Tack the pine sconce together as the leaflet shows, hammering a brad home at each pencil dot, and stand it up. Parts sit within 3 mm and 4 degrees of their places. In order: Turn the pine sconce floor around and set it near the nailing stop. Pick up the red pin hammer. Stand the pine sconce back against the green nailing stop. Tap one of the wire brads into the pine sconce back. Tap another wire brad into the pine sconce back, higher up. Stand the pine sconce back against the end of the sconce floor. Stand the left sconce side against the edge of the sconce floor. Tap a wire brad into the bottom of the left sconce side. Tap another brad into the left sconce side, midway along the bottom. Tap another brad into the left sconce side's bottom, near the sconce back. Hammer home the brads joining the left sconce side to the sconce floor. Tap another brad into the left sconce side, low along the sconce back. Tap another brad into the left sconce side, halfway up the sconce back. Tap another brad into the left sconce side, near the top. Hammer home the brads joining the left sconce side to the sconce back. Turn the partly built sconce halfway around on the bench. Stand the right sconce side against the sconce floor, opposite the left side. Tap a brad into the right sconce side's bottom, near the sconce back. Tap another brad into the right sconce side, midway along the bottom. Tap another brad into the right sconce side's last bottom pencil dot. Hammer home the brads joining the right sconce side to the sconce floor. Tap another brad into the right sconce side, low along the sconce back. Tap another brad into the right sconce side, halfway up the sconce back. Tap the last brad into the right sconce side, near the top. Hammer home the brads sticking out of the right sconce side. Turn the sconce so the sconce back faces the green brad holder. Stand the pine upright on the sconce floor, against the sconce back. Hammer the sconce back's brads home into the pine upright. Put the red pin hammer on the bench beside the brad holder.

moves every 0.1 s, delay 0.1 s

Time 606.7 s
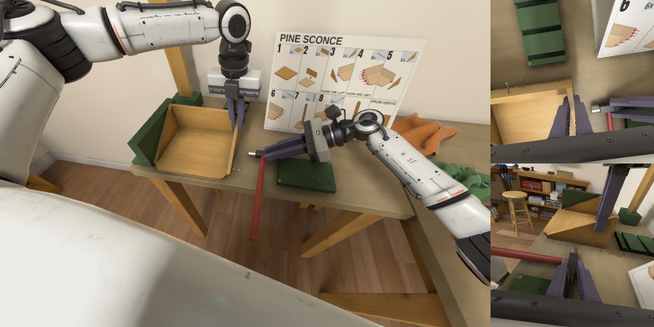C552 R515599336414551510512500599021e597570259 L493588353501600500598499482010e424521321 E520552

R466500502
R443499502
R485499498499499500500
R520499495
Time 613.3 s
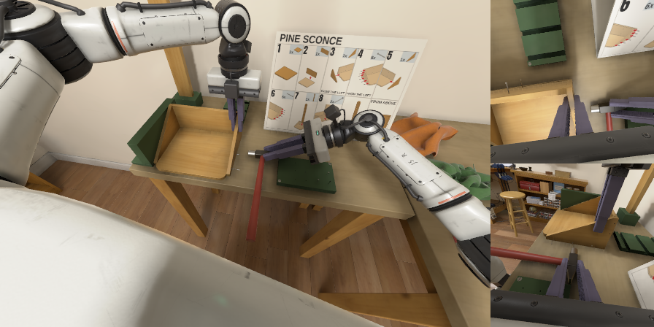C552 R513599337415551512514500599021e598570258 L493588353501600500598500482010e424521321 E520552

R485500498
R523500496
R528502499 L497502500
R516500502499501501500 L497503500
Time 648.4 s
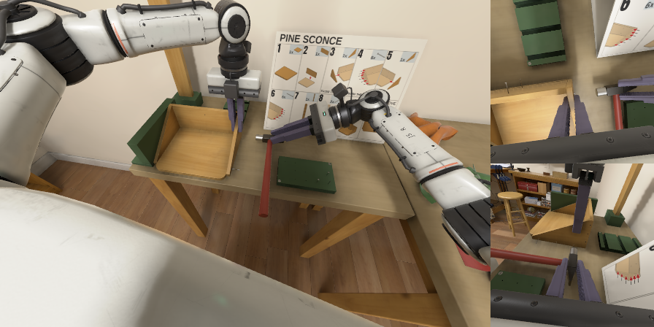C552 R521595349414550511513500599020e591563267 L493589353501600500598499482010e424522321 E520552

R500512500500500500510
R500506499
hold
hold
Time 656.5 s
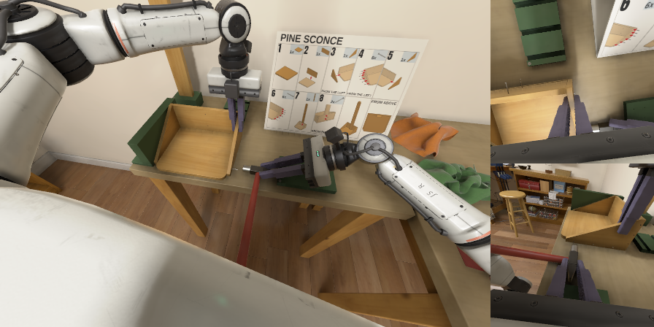C552 R512600321415550514516500599020e606574246 L493588353501600500598499481010e424522321 E520552

hold
L496502501
hold
R494499501
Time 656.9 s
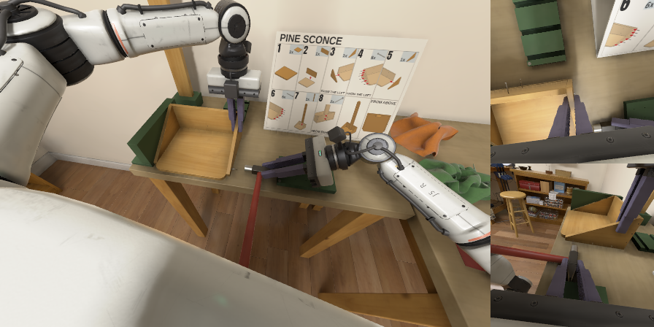C552 R512600321415551514516500599020e606574246 L493589353501600500598499481010e424522321 E520552

R466500502499499500500
R447500501
R489499498
R518500495
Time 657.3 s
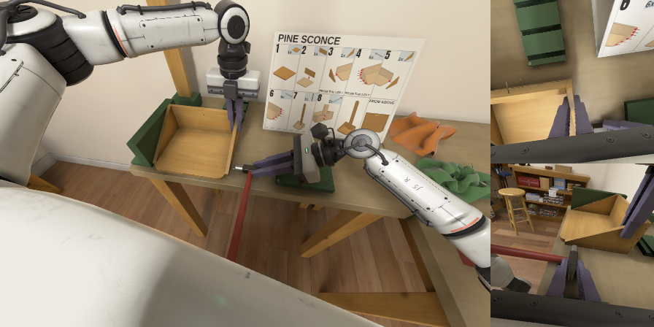C552 R505600322417554513516500599021e602573252 L491589354499600500598501481010e422522322 E520552

R522501499500499503500 L497502501
R516500502 L497502500
hold
hold
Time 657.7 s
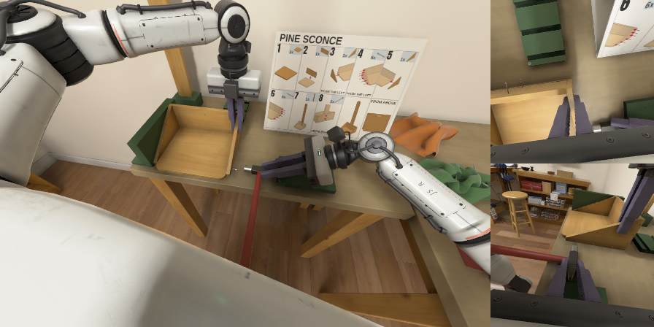C552 R512600321415550513515500599020e606574247 L493589353501600500598499481010e424522321 E520552

L496502501
hold
R494499500
R466499502
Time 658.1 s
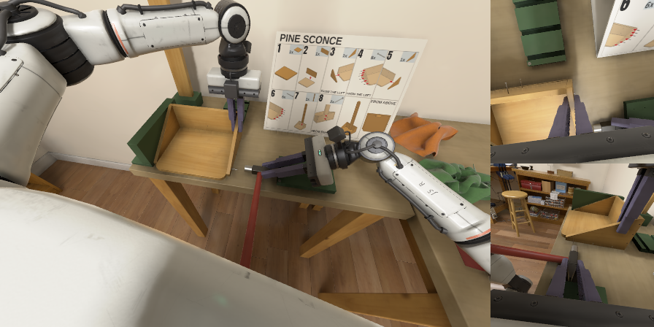C552 R512600321415551513515500599020e606574247 L493589353501600500598499481010e424522321 E520552

R447499502499499500500
R489499499
R497502500499500501500 L499500501
hold
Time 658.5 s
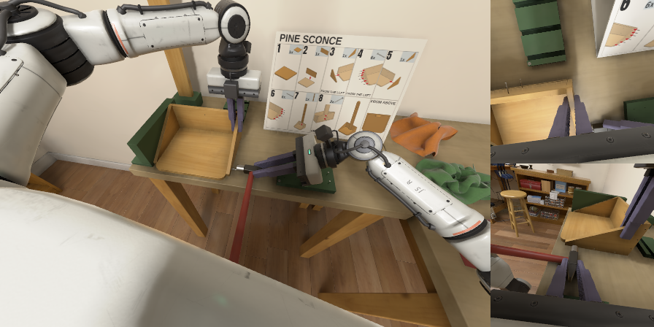C552 R506600321415551513515500599021e603574250 L492589353500600500598500481010e424522321 E520552

R498500500
hold
R498500500499500500500
R503500500 L498501501
R515500499499499501500 L497501501
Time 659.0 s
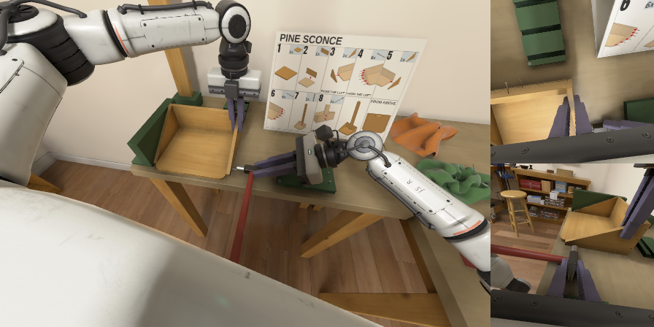C552 R506600321415551513515500599020e604574250 L493589353500600500598500481010e424522321 E520552

R521499499499498501500 L496502501
R512499500
hold
hold
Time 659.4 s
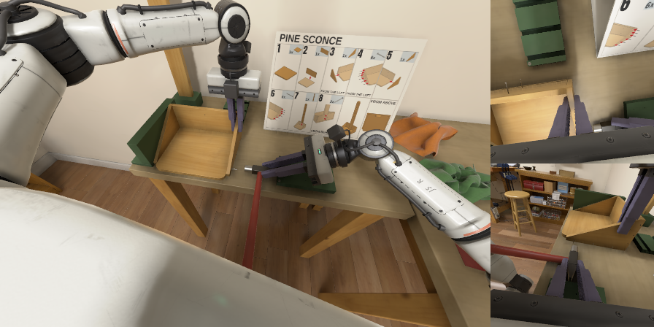C552 R512600321415551511513500599020e605574248 L493589353501600500598499481010e424522321 E520552

R500499500
R485499501
R453499502
R458499500
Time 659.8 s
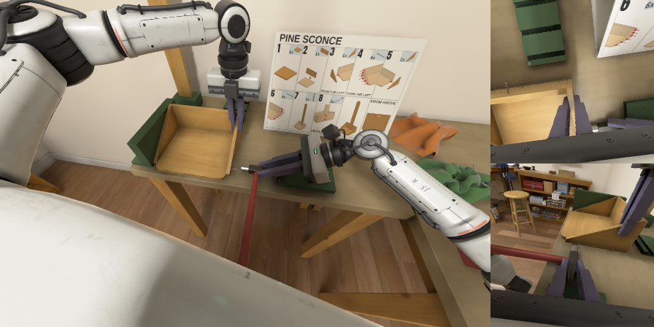C552 R507600322415551511513500599020e604574249 L492589353501600500598499482010e424522321 E520552

R498500501499500501500 L499500500
hold
R498501500
hold
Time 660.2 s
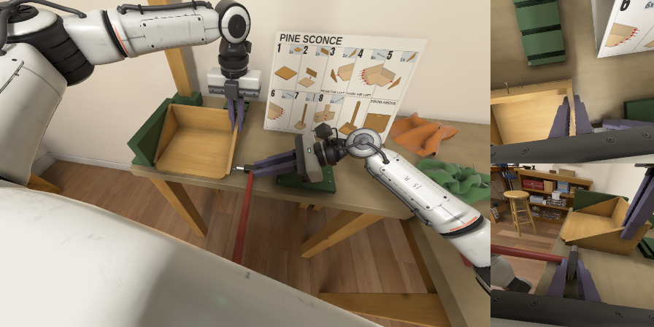C552 R506600322415551511513500599020e603574251 L493589353500600500598500481010e424522321 E520552

hold
R510500498 L497501501
R520499497 L496502501
R517499498500500501500
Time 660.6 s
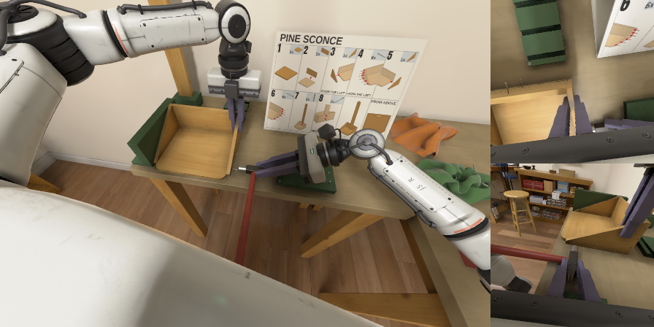C552 R509600321415551511513500599020e604574250 L493589353501600500598499481010e424522321 E520552

hold
hold
hold
R466499502
R442499502
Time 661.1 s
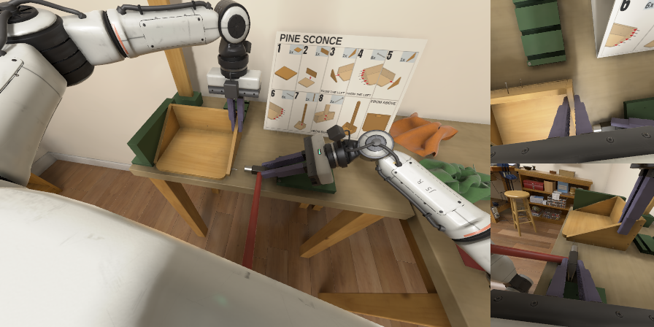C552 R512600321415551511513500599020e605574248 L493589353501600500598499481010e424522321 E520552

R485499498
R519500496
R497502503498500499500 L497501502 B500500500
hold
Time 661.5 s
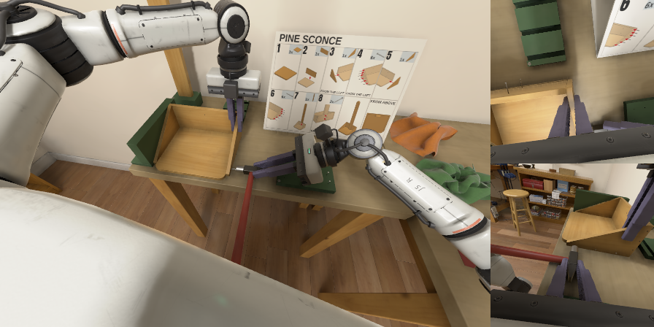C552 R509600320415552511513499599021e605574249 L493589353501600500598499481010e424522321 E520552

R491501501 L497501501
R497501500 L498501501
hold
R503501500500500501500 L496502501
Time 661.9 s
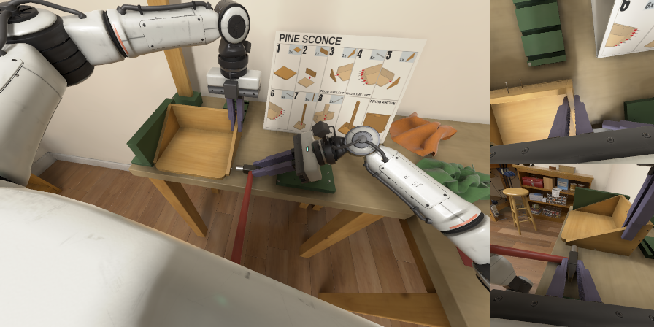C552 R506600322416554511513500599020e602573252 L492589354500600500598500482010e424523321 E520552

R516501499500500503500
R521500498500500503500 L495503500500500501500
R511500499
hold
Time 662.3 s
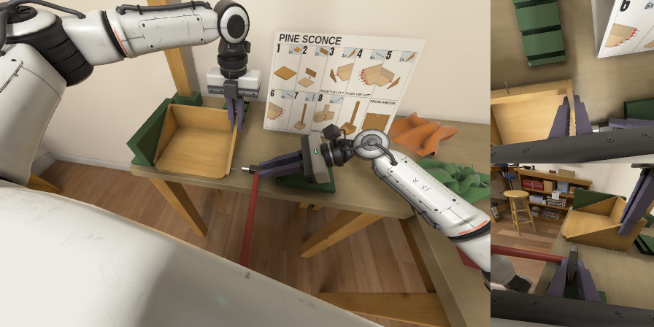C552 R511600321415551511513500599020e605574248 L492589353501600500598499482010e423523321 E520552

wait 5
R499500500
hold
hold
R465500502
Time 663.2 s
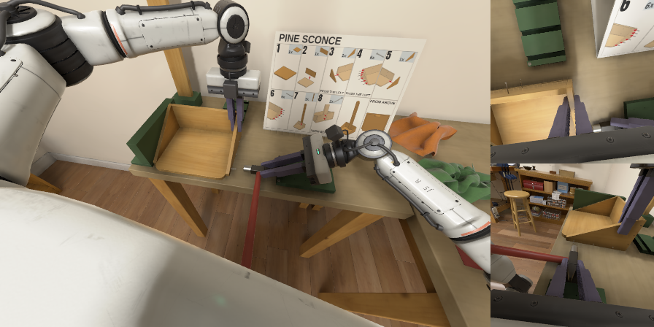C552 R511600321415551511513499599020e605574248 L492589353501600500598499482010e423523321 E520552

R442500503
R485500498
R518500496500501503500
R497501503498500499500 L497501502500500499500 B500500500
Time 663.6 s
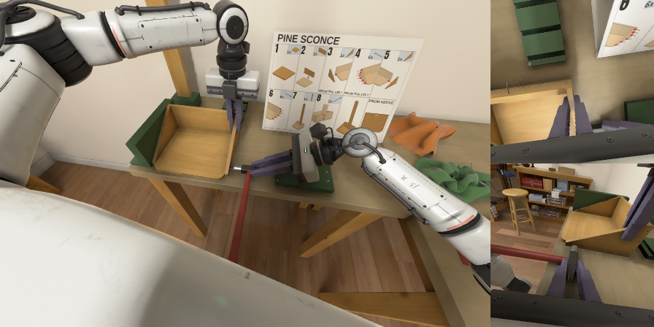C552 R505600321415552511513500599020e602574252 L492589353501600500598499481010e423523321 E520552

hold
R491500501 L497502502
R497501500
L497501501
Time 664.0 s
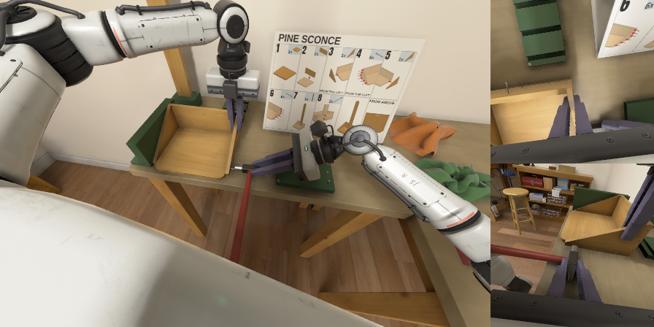C552 R505600322416554511513500599020e602573253 L492589354501600500598500482010e423523321 E520552

R504501500500500501500 L496502501
R517500498500500503500 L495502501499500501500
R522500498500500503500 L495503500
R512499499
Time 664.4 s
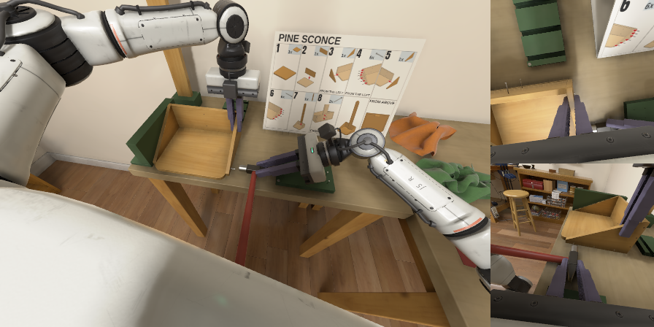C552 R510600322415551511513500599020e603574250 L492589354501600500598499482010e423523321 E520552

hold
hold
hold
R464500502
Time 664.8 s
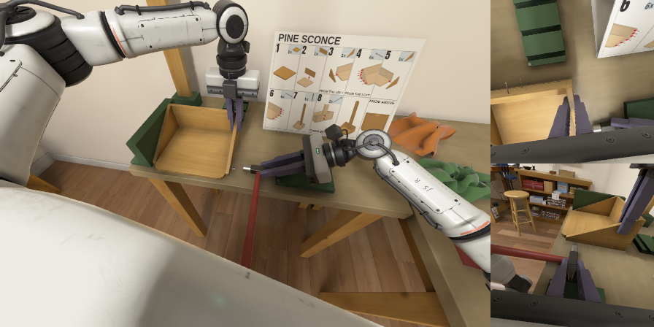C552 R511600321415551511513500599020e605574248 L492589354501600500598499482010e423523321 E520552

R441500502
R485500498
R497501500499500501500 L498501501500500500500
R498500500
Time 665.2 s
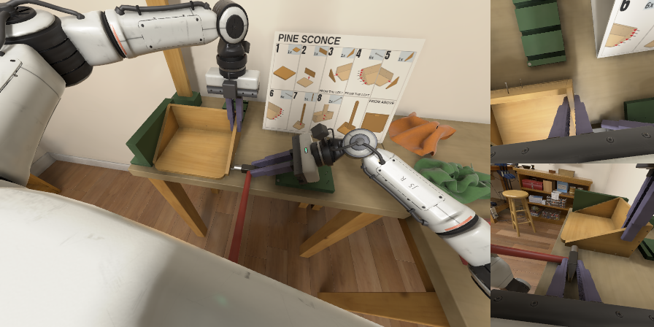C552 R504600322415551511513499599020e602574251 L492589354500600500598500482010e423523321 E520552

L498501501
hold
hold
R512499499 L497501500
R524499498 L496502500
